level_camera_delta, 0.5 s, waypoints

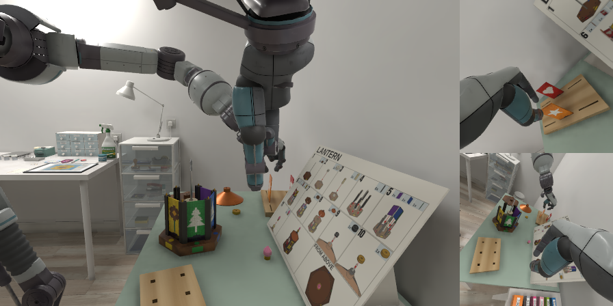R 38 86 328, 1 100 0, 19 0 98, 3, tips 22 41 153, 24 75 155, 9 54 93. L 162 224 917, 11 92 37, -99 15 -7, 8, tips 21 -38 153, 23 -78 155, 9 -54 93. Base. Camera 371, 0 18 98, 100 -2 0

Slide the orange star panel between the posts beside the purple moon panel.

R500500500500500500501t500499500i500501500m500500500 L500536499500501500501t500500500i500500500m500500499 B500500500
